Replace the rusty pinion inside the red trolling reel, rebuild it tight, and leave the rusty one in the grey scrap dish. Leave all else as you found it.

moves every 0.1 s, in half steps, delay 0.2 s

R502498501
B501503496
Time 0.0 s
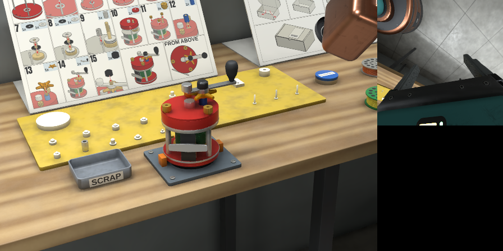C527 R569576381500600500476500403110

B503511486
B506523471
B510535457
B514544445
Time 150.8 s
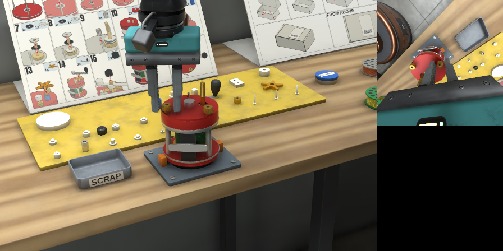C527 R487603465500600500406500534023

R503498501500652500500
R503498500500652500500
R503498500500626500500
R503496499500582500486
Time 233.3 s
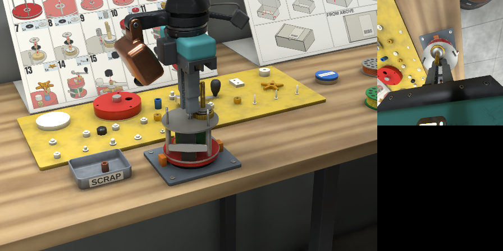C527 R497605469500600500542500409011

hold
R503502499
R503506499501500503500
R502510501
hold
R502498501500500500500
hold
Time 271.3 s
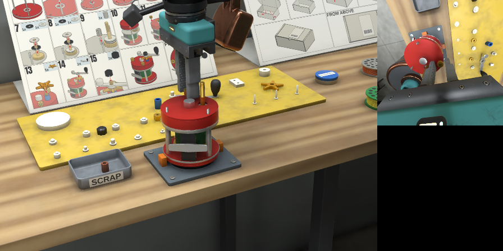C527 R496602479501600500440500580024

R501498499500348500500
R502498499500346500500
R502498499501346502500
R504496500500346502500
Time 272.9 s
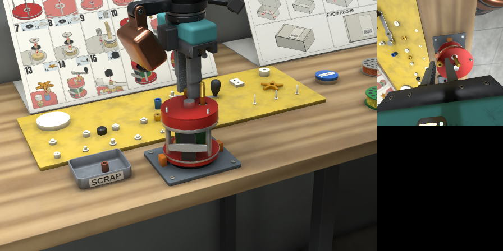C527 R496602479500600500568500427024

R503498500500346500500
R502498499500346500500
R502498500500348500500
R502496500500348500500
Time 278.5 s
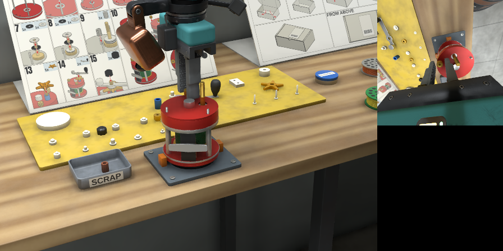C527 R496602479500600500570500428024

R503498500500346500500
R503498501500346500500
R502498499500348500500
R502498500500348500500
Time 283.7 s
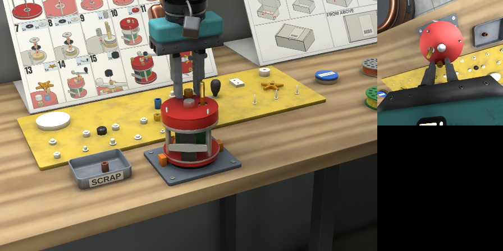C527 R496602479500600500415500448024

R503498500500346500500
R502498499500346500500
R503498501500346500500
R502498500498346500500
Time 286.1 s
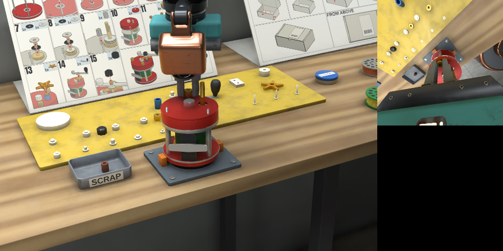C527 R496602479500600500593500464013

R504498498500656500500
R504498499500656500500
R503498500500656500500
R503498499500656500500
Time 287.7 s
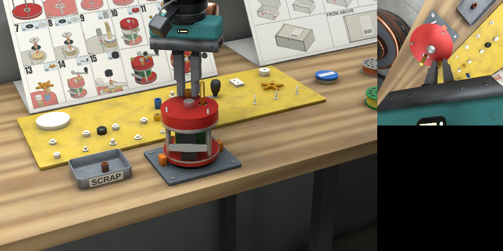C527 R496602479500600500409500542013

R504498499500658500500
R504498498499658499500
R505498499498640499500
R503498499498598499500
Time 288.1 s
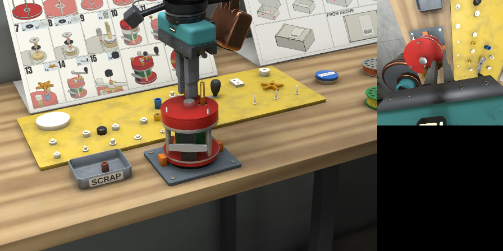C527 R496602479500600501479499598014

hold
R502498498
hold
hold
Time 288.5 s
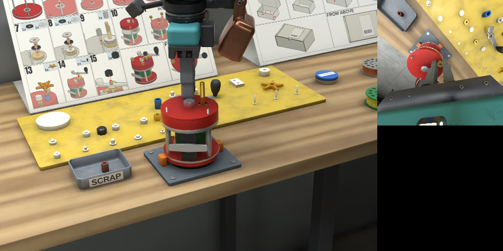C527 R496602479500600500510500599013

hold
R502498500500500500500
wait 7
R502498500500500500510
hold
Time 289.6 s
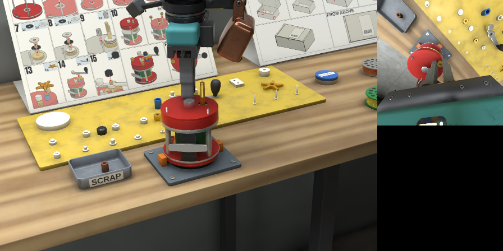C527 R496602479500600500511500599014

hold
hold
R504494500
R504478500500492500500
R504458502500482500500
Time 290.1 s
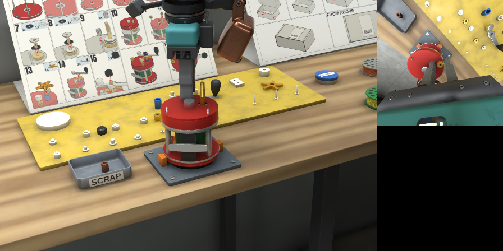C527 R496602479500600500511500599023

R503442510500446500500
R504438522500408500500
R503448538500378500500
R505464551500364500500
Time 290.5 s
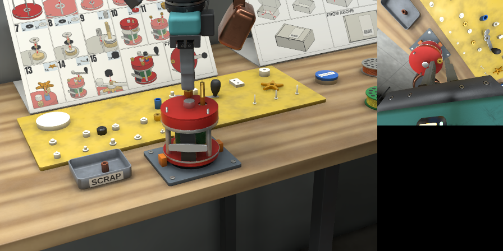C527 R496596480500600500490500599023

R504478561500360500500
R504488564500360500500
R505492566500360500500
R506498565500360500500
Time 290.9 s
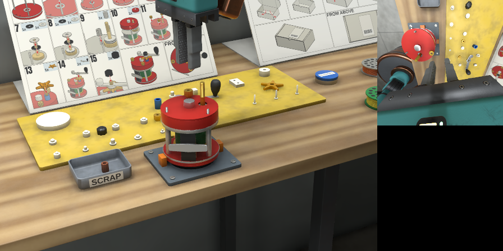C527 R496591489500600500426500567023

R506504567500358500500
R506512564501358502500
R505522562500358502500
R505534554500358502500
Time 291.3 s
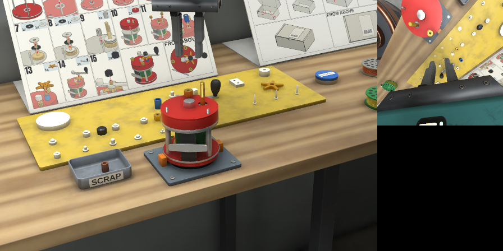C527 R497592499501600500400501499023

R505544548500356500500
R503552540500354500500
R503558533500352500500
R503562525500350500500
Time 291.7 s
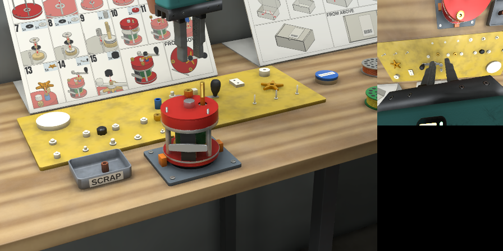C527 R497598507500600500428500430023

R504566519500348500500
R504570514501356502500
R502572508500366502500
R502570504500402502500
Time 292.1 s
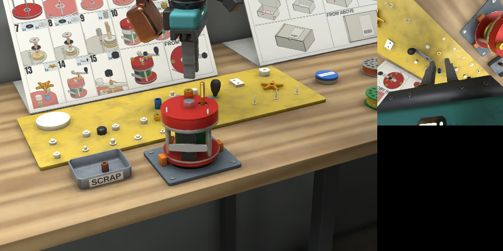C527 R497609510500600500500500400023

R502564502500440500500
R504548501
hold
hold
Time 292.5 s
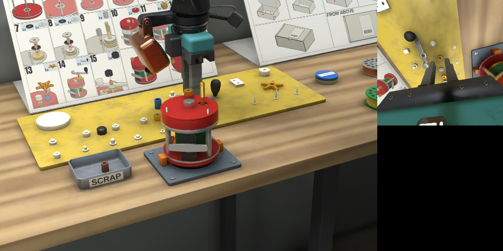C527 R497620511500600500542500409023

hold
hold
R501512498
R501524498
R501530498
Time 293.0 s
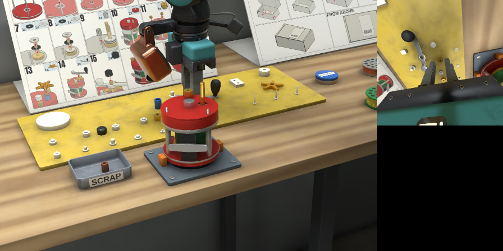C527 R497621511500600500542500409023

R502526501
R502516501
hold
hold
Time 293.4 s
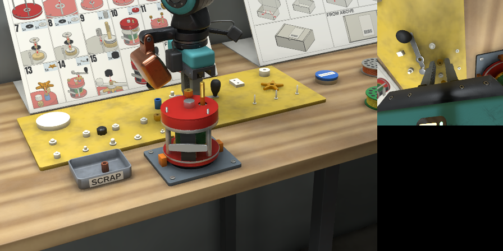C527 R497625511500600500542500409023

hold
R503498499500500500486
hold
hold
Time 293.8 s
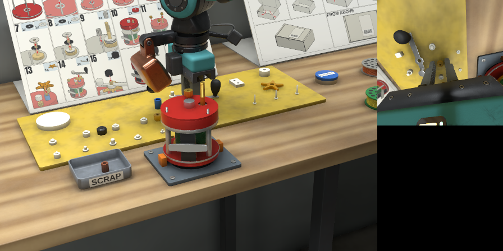C527 R497626511500600500542500409023

hold
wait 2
R503476499
R503454499499498502500
R500420496499482502500
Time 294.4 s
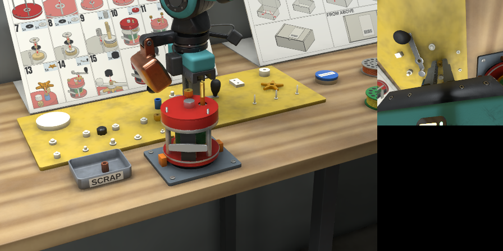C527 R497626511500600500542500409014

R501394489500460500500
R496372476500426500500
R493362459500394500500
R488368433498372499500
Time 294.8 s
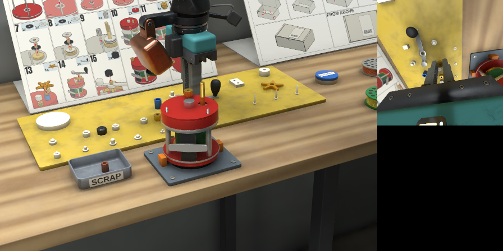C527 R497609509500600500562500422014

R483384407499362499500
R478414381499358498500
R473444364500356500500
R470472353500356500500
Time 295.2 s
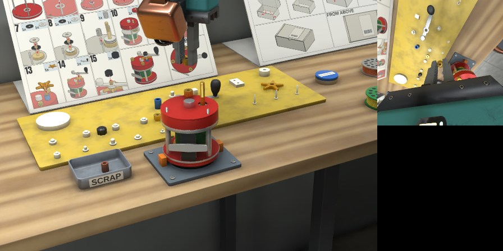C527 R494594498500600500596500474014

R470490350498356500500
R474510362498364500500
R479530382498378499500
R486544420498410499500
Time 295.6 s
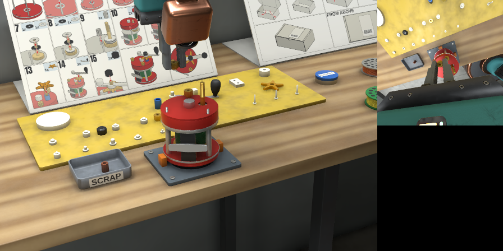C527 R490591475500600500588500547014

R493548454498440499500
R499536482
R502520493498486501500
hold
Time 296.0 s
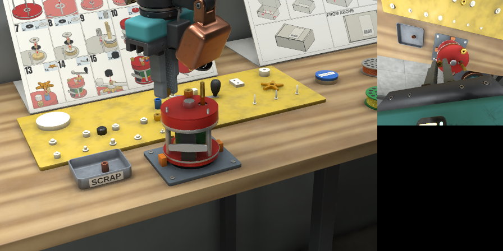C527 R487598465501600500561499579014

hold
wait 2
R503500500
R503504500
R503508500
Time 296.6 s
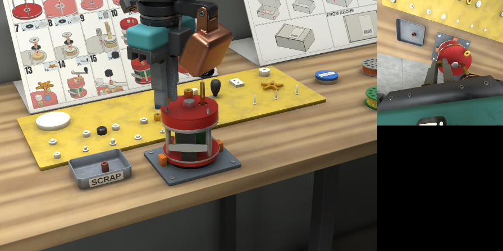C527 R488599465500600500560500580014

R503508500
R502506499
R502506499
R502506499
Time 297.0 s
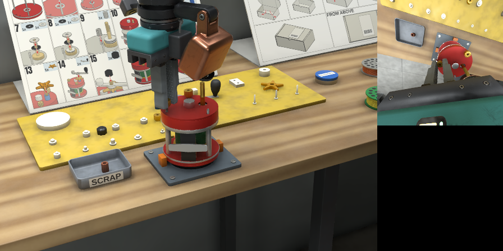C527 R487601465500600500560500580014

R503506500
R503508500
R503498500
hold
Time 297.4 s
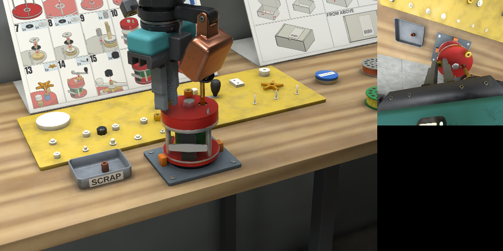C527 R488602465500600500560500580014

hold
hold
hold
R502492499
hold
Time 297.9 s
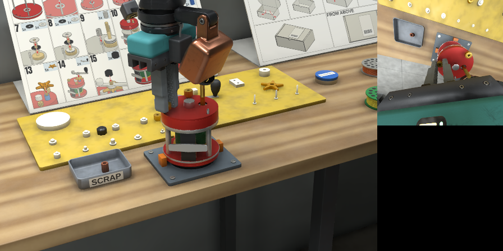C527 R488601465500600500560500580014

R502502499
R502502499501500502500
hold
hold
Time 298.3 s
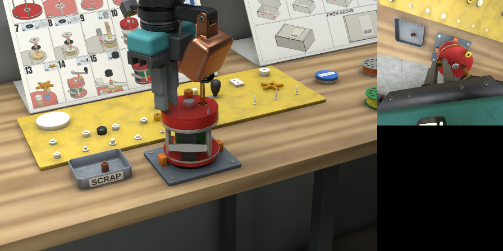C527 R488601465500600500560500580014

hold
R503494500
R503488500
hold
hold
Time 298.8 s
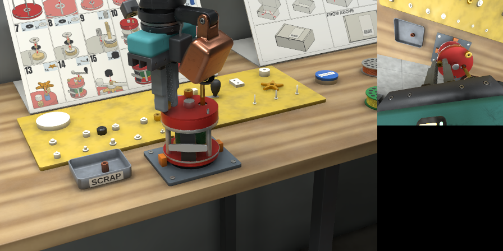C527 R488601465500600500560500580014

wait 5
R503496500
hold
hold
R503498500
R503500500
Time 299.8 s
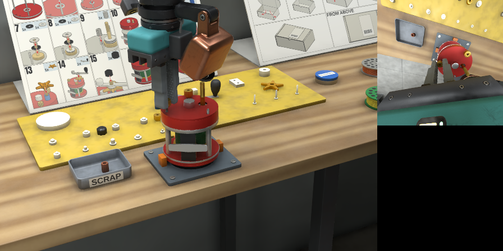C527 R488600465500600500560500580014

R503502500
R503504500
R503506500
R503506500
R503506500
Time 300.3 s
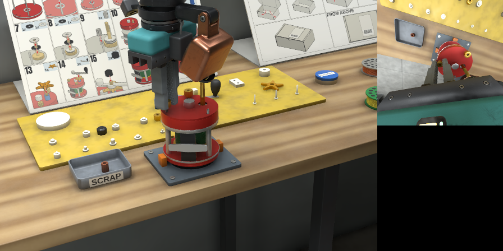C527 R488601465500600500560500580014

hold
hold
R503496500
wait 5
R503496500500546500500
R503496500500592500500
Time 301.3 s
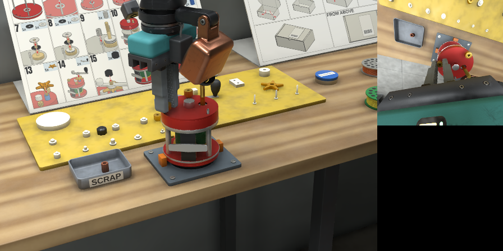C527 R488602465500600500560500580014

R503496500500632500500
R503496500500648500500
R503496499500652500500
R502496501499654502500
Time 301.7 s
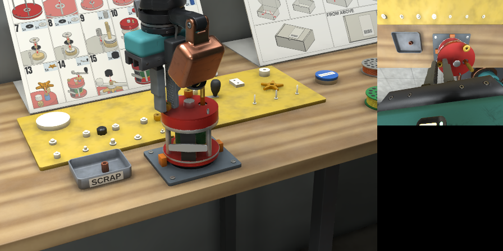C527 R488602465500600500593500536014

R504496501500654502500
R504496500500656502500
R504496501500656500500
R503496501500656500500
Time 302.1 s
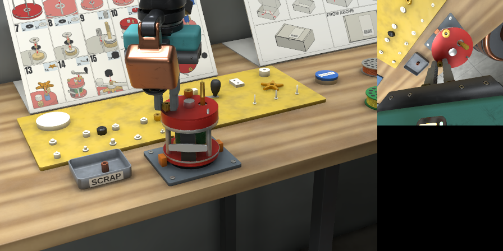C527 R488602465500600500594500466014

R503496500500656500500
R503498500503656500500
R504496500503656499500
R504496499500656500500
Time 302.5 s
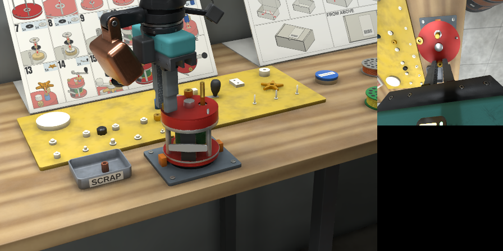C527 R487602465500600500538500408014

R504496500500656500500
R504498499500656500500
R504498501500656500500
R504496500502654499500
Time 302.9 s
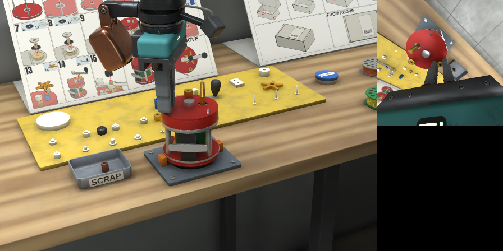C527 R488602465500600500458500409014

R503496500501654499500
R503496500501654498500
R503496499500656500500
R504496499500656500500
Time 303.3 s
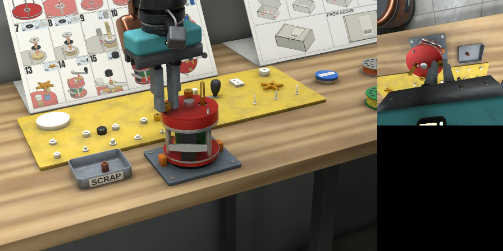C527 R488602465500600500405500469014

R504496500500656500500
R504496499500656500500
R504496500500656500500
R503498500500648500500
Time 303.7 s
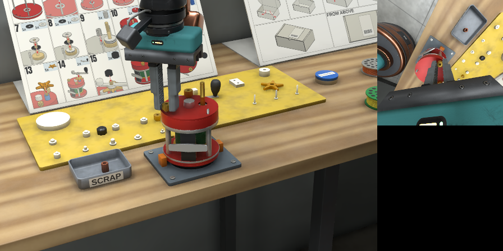C527 R488602465500600500419500558014

R503496500500610500500
R503496499500558500510
R503496499500482500500
R503496499500420500500
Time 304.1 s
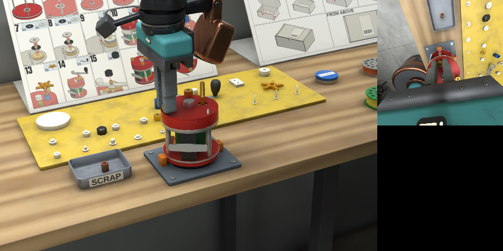C527 R488602465500600500470500596015

R502498501500376500500
R502498501500356500500
R503498499500350500500
R503498500500348500500
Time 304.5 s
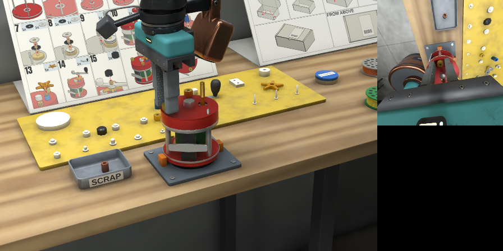C527 R488602465500600500435500576024

R504496500500348500500
R503496501500346500500
R502496500500346500500
R502498500500346500500
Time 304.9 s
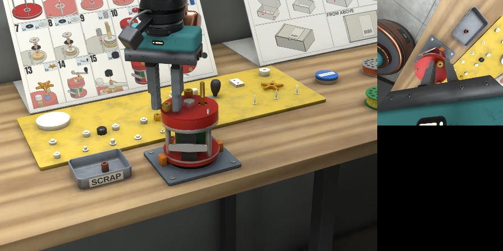C527 R488602465500600500400500506024

R502498499500348500500
R503498499500348500500
R503496500499348502500
R503496500498346501500
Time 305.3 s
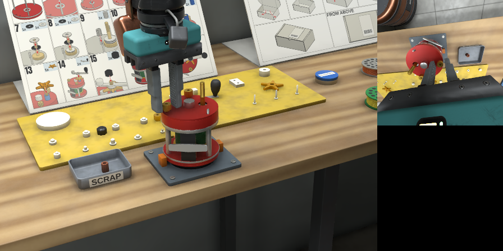C527 R488602465501600500434501425024

R503496501498346501500
R503496501500346500500
R502498500500346500500
R502498500500348500500
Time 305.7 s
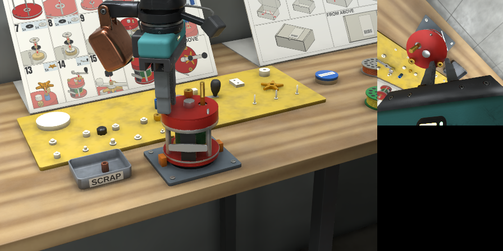C527 R488602465500600500500500400024

R502498501500348500500
R503496499500348500500
R503496500500346500500
R503496500500346500500
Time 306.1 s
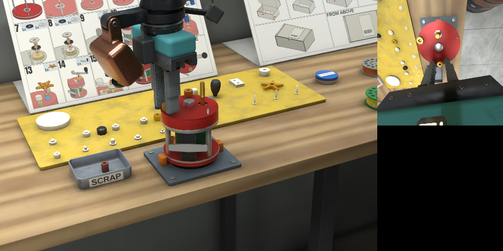C527 R488602465500600501573500431024

R503498501500346500500
R502498501500346500500
R502498500500346498500
R502496498500348498500
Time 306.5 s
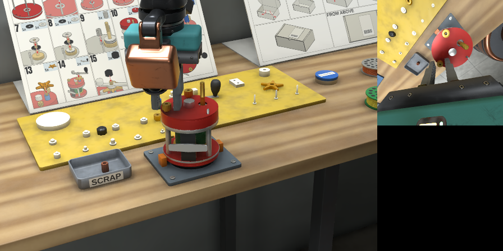C527 R488602465499600500599501516024

R503496499500376500500
R503496499500420500485
R503496500500490500500
R503498500500558500500
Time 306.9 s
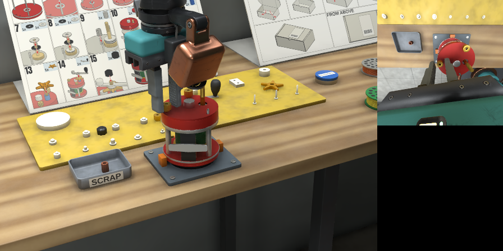C527 R488602465500600500565500576022

R503498500500612500500
R503498500500640500500
R503498500500652500500
R502498501500654500500
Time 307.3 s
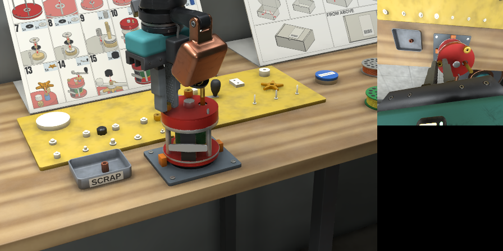C527 R488602465500600500585500552013

R502498500500654500500
R504498500500654500500
R504498501500656500500
R503498501500656500500
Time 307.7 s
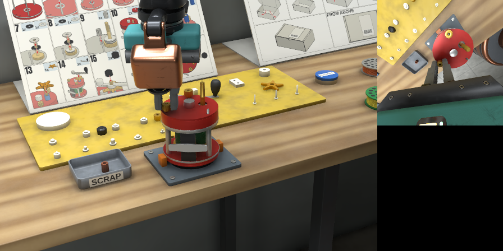C527 R488602465500600500593500464013

R503498501500656500500
R503498500500656500500
R504498501500656500500
R504498500500656500500
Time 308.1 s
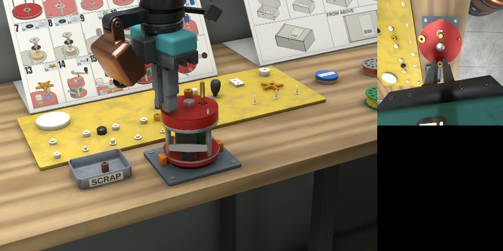C527 R487602465500600500546500411013

R504498501500656500500
R504498500500656500500
R504498499500656500500
R504498500500656500500
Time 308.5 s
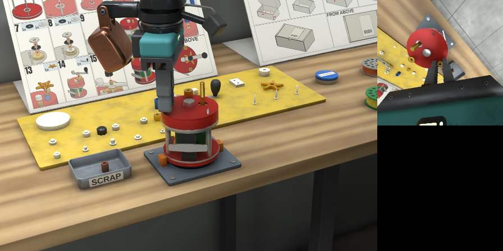C527 R487602465500600500456500410013

R504498499500654500500
R503498500500654500500
R504498500500656500500
R504498499500656500500
